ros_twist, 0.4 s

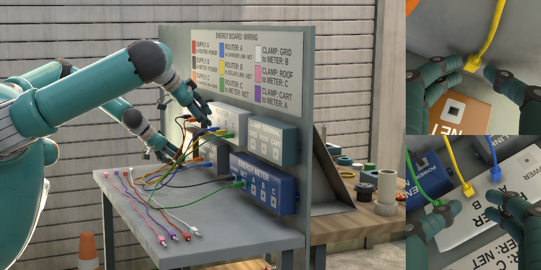R 610 -2 241, 70 19 -69, 17 89 42, 27, tips 0 -22 146, 12 22 147, -12 21 146. L 631 352 21, 67 6 -74, -37 89 -26, 25, tips 0 21 144, 12 -21 147, -12 -21 147. Base. Camera 27 -1535 510, 34 92 -19, 94 -35 -1

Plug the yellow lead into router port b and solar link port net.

right_twist: {linear: {x: 0.000, y: 0.000, z: 0.000}, angular: {x: 0.00, y: 0.00, z: 0.00}}
right_gripper: {position: 0.027}
right_thumb: {thumb_x: 0.000, thumb_y: 0.000, thumb_z: 0.000}
right_index: {index_x: 0.000, index_y: 0.000, index_z: 0.000}
right_middle: {middle_x: 0.000, middle_y: 0.000, middle_z: 0.000}
left_twist: {linear: {x: -0.007, y: -0.006, z: 0.006}, angular: {x: 0.00, y: 0.00, z: 0.00}}
left_gripper: {position: 0.018}
left_thumb: {thumb_x: 0.000, thumb_y: -0.012, thumb_z: 0.002}
left_index: {index_x: 0.000, index_y: 0.014, index_z: -0.001}
left_middle: {middle_x: 0.000, middle_y: 0.013, middle_z: 0.000}
cmd_vel: {linear: {x: 0.000, y: 0.000}, angular: {z: 0.000}}
